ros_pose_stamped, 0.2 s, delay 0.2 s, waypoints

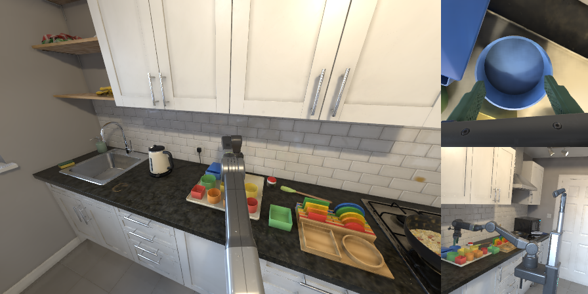R 832 177 115, 8 4 -100, 44 -90 0, 77. Base. Camera -77 26 691, 88 25 -40, 27 -96 0
pose: {position: {x: 0.8323, y: 0.1767, z: 0.1145}, orientation: {x: -0.973, y: -0.226, z: -0.044, w: 0.011}}
gripper: {position: 0.0770}
base: {forward: 0.0000, left: 0.0000, turn_left: 0.000}

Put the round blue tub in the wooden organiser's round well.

pose: {position: {x: 0.8343, y: 0.1781, z: 0.0837}, orientation: {x: -0.973, y: -0.226, z: -0.044, w: 0.010}}
gripper: {position: 0.0768}
